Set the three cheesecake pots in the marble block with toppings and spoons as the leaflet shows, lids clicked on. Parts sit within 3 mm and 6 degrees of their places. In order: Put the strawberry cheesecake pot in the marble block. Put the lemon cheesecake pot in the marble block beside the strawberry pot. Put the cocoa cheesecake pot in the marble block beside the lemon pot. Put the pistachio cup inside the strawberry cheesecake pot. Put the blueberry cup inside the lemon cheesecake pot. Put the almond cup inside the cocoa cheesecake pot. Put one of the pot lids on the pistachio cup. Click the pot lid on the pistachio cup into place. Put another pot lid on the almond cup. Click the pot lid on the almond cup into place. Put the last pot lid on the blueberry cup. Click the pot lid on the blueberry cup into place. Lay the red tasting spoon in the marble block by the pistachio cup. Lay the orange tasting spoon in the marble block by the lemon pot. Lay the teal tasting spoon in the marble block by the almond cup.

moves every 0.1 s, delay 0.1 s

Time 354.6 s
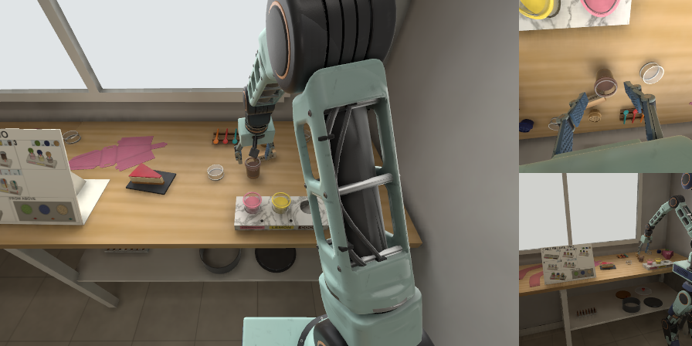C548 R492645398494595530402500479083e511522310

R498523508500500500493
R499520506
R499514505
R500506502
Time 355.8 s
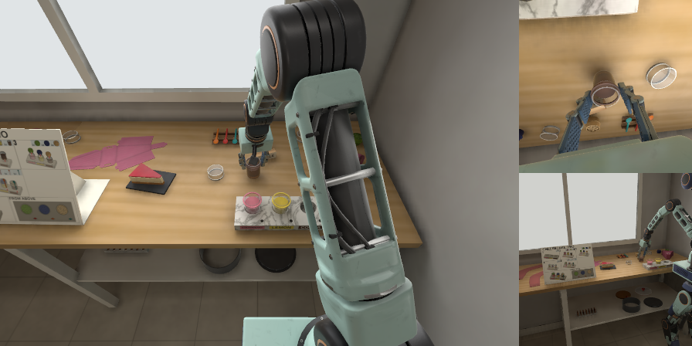C548 R491656402493595530402500479058e509529318

hold
R499500500500500500504
hold
R500500500
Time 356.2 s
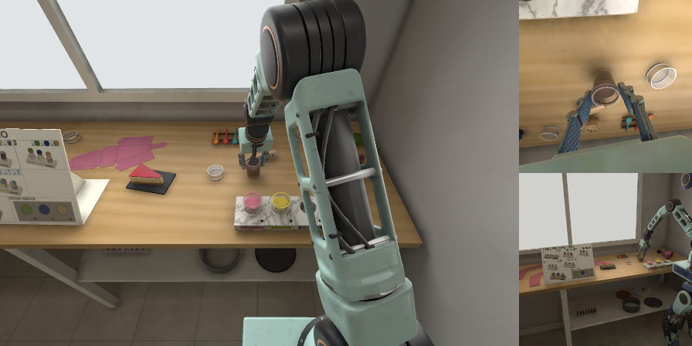C548 R491656402493595530402500479058e509529318

hold
hold
R500486500
R500470500
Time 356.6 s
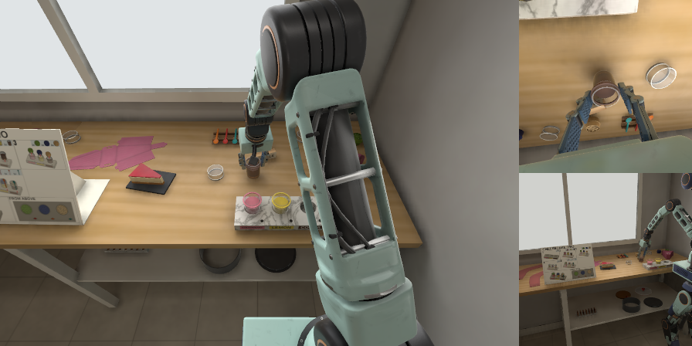C548 R491655401493595530402500479058e509529318

R501456499
R503451497
R513455488
R525463477
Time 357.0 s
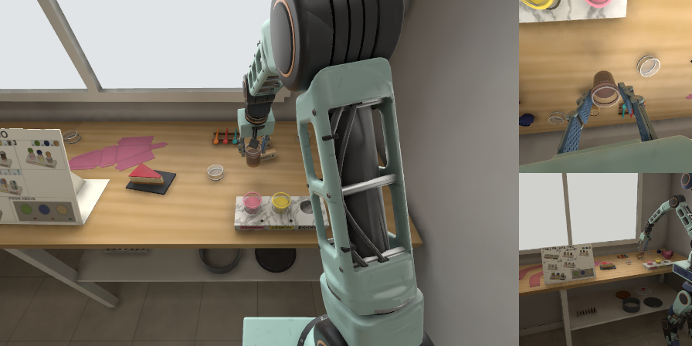C548 R492637400493595530402500479058e512522309

R535475468
R538486465
R540494463
R540498463
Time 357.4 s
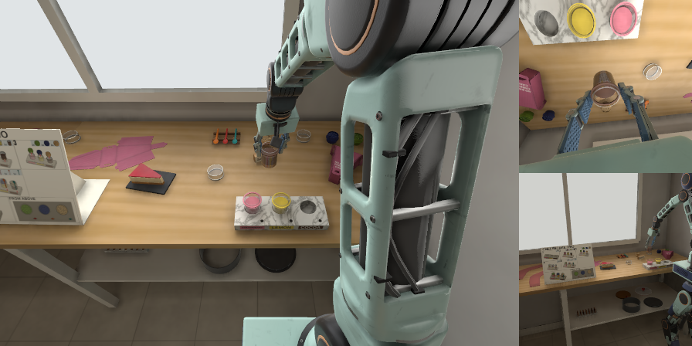C548 R507627387493595531402500479058e520511295

R540501463
R540504463
R540509463
R537515465
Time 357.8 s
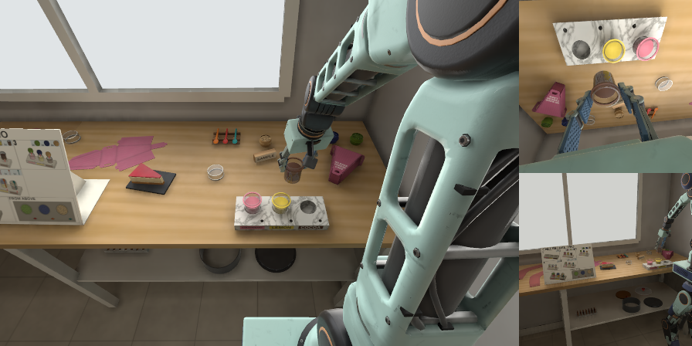C548 R524628370493595531402499479058e528506282

R530524473
R521531481
R512531490
R504524496
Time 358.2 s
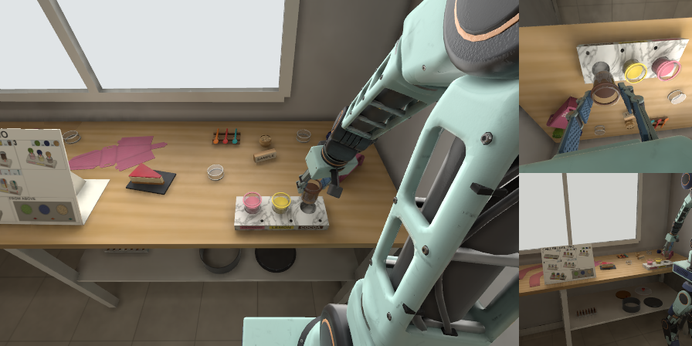C548 R536639359493595530402499479058e532506280

R500514499
R499507500
R500502500
hold
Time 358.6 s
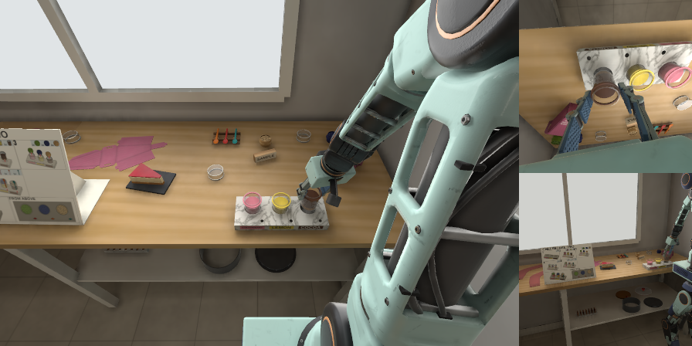C548 R536645359494595530402500479058e533507286

hold
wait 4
R500505500
R500510501
R500513501
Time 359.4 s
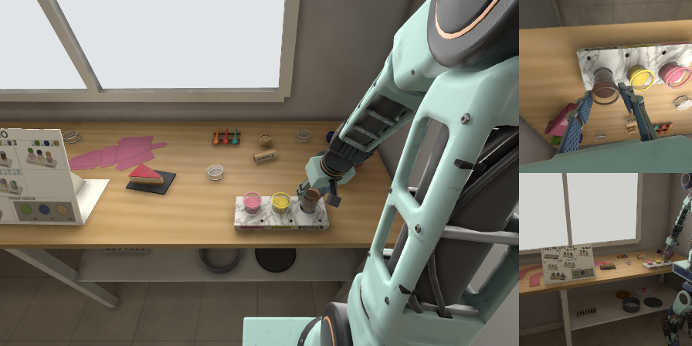C548 R536646359494595530402500479058e533508287

R500512500
R500512499
R500511500
R500508501
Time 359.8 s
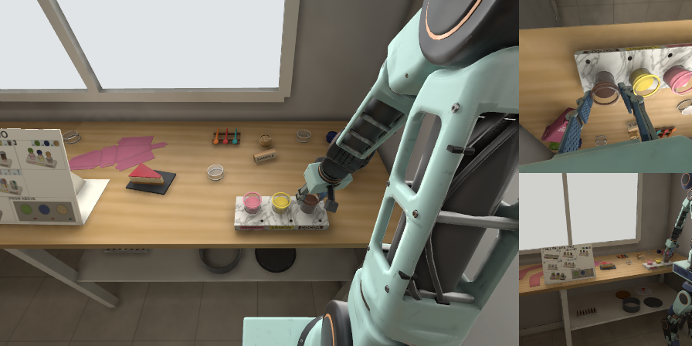C548 R536651359494595530402500479058e536510292

R500505500500500500514
R500502500
hold
hold
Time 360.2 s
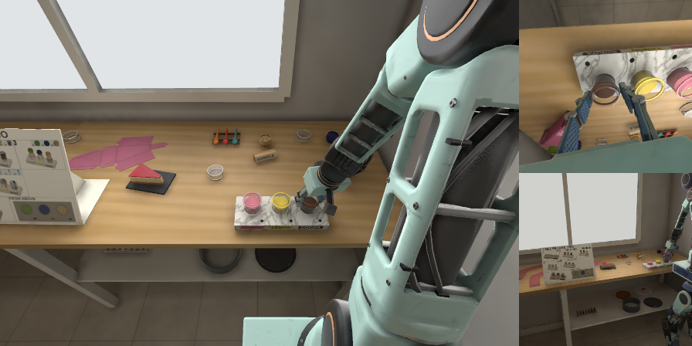C548 R536654359494595530402500479066e537511294

hold
hold
R500486498
R502472498501502500500
R509466507501504500500
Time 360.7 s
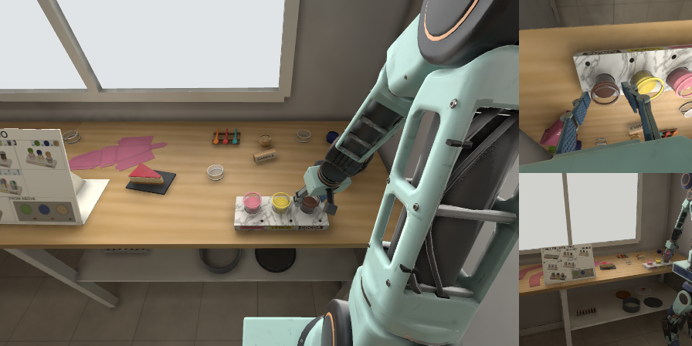C548 R536652359494595530402500480072e536510292

R518469521501507500500
R527479535501508500500
R531490541501508500500
R534497545502508500500
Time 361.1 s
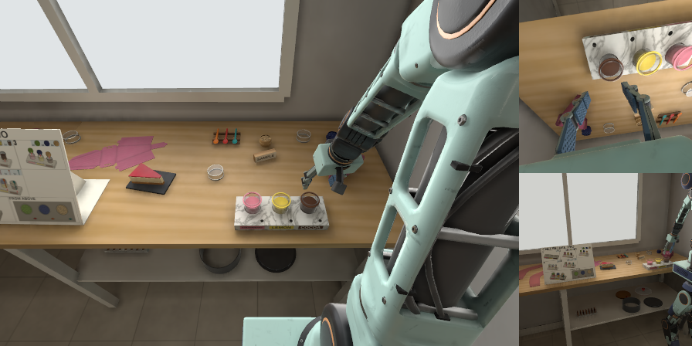C548 R542640365496595532401500487072e533508287

R534499546502508499500
R534499545502508499500
R533499545502507500500
R534500544503508500500
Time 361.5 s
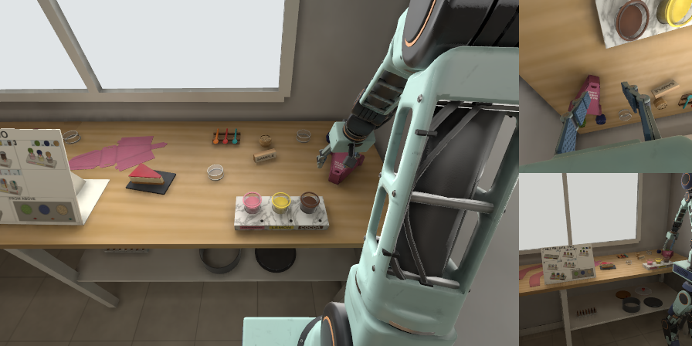C548 R558638386501594534400501500072e536514300

R535500545503508499500e505522531
R534500545503508499500e505524532
R533500545502507500500
R534501545502508500500
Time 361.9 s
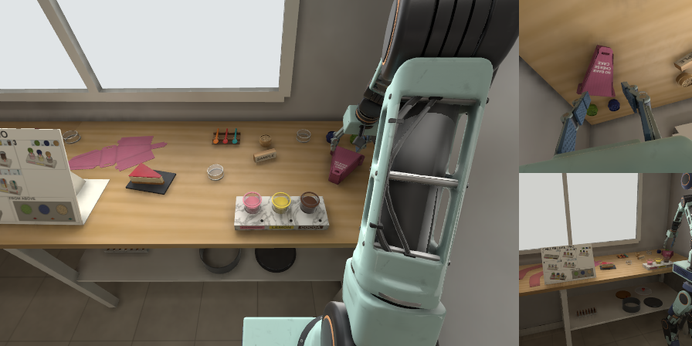C548 R573638406505593536401501511072e539523314

R534502545503508499500
R533504545503508499500
R532506544503508500500
R529512541503507500500
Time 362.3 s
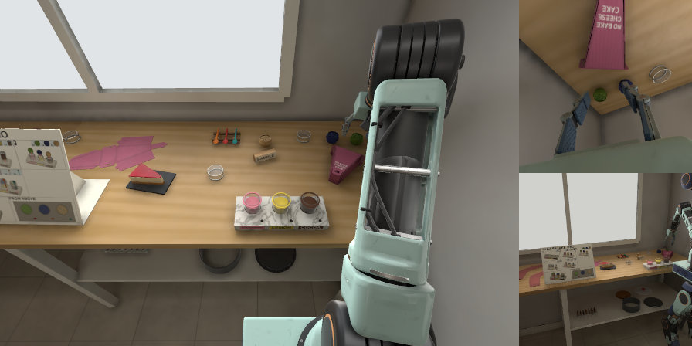C548 R588639425509592537403500523072e545538328

R524517536502506499500
R516519526
R508518515
R504513507502500500500
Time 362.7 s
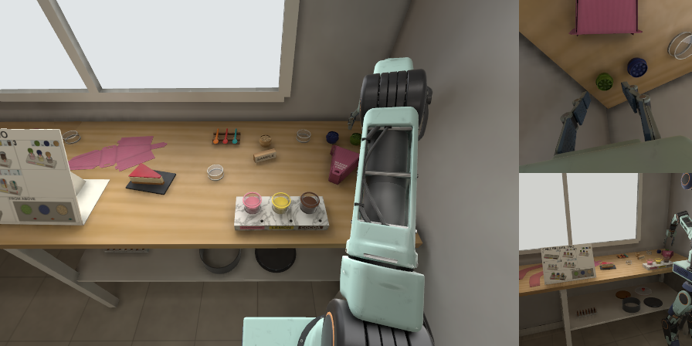C548 R597645440512592537405500531072e551557338

R501506504
R500502501
hold
hold
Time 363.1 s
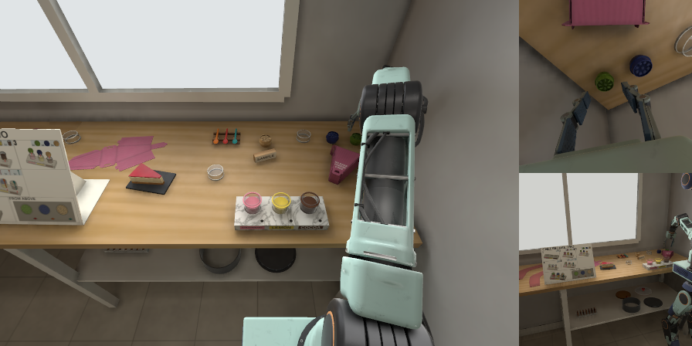C548 R598649442512591539405500531072e552561339

hold
R501507503500500500491
R502515506
R503522509
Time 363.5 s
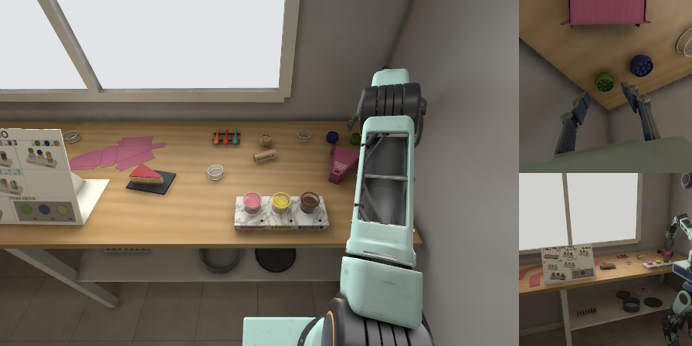C548 R599651443512591539405500531069e552562339

R504523509500500500492
R503519507
R502513506
R500506504
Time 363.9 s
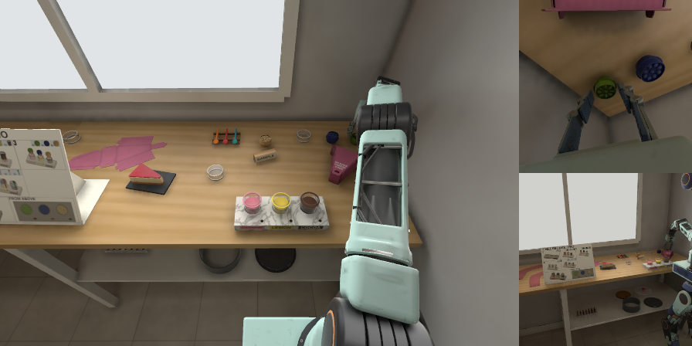C548 R600660446512592538405500531056e555573342

hold
hold
R500499500500500500487
hold
